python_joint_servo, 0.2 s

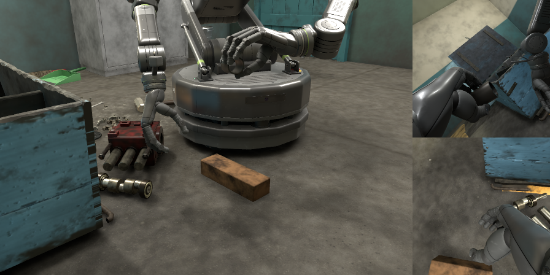R joints 10 22 -3 80 23 -35 88, 418 -324 171, 32 60 -73, 25 -80 -55, 54, tips 15 12 124, 21 81 125, 4 82 126, -12 82 122, -27 84 109. L joints 58 -1 -53 49 126 -50 -121, 518 -193 368, 7 -75 -65, 9 66 -75, 31, tips 15 -28 124, 20 -74 125, 4 -74 125, -12 -68 122, -28 -70 109. Torso joints 8. Camera 1247 -430 514, -90 21 -38, 24 97 -2
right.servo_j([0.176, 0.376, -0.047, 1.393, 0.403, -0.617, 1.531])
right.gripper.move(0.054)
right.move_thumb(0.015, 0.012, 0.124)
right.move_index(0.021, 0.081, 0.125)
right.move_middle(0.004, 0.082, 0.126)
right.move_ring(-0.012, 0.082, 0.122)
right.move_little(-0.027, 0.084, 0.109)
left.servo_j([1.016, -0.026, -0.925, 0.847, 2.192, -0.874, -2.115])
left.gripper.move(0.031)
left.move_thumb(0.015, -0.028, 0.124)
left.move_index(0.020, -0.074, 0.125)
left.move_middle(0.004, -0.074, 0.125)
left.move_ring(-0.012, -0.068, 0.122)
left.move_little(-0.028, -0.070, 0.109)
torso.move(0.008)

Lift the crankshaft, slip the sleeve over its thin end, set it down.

right.servo_j([0.242, 0.360, -0.010, 1.332, 0.441, -0.731, 1.592])
right.move_index(0.021, 0.082, 0.125)
right.move_little(-0.028, 0.084, 0.109)
left.servo_j([1.015, -0.026, -0.925, 0.849, 2.193, -0.873, -2.112])
left.gripper.move(0.016)
left.move_thumb(0.017, -0.048, 0.118)
left.move_index(0.021, -0.063, 0.123)
left.move_middle(0.004, -0.066, 0.124)
